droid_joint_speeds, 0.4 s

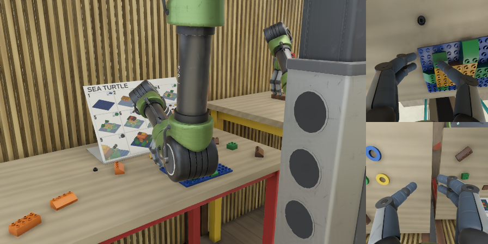R joints 12 19 117 -36 -110 -141, 512 -380 221, -1 0 -100, -30 95 0, 41, tips 0 -30 145, 12 29 147, -12 29 147. L joints 0 -1 111 42 -107 100, 440 150 42, 0 1 -100, -7 -100 -1, 41, tips 0 29 145, 12 -29 147, -12 -29 147. Torso joints 582. Base. Camera -451 475 438, 88 -38 -27, -40 -92 -1

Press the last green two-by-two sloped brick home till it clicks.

[0.00, 0.01, -0.01, 0.00, 0.00, 0.00, 0.67, 0.000, 0.000, 0.000, 0.000, 0.000, 0.000, 0.000, 0.000, 0.000, -0.01, 0.00, -0.03, -0.03, 0.02, -0.02, 0.67, 0.000, 0.000, 0.000, 0.000, 0.000, 0.000, 0.000, 0.000, 0.000, -0.001, 0.000, 0.000, 0.000]
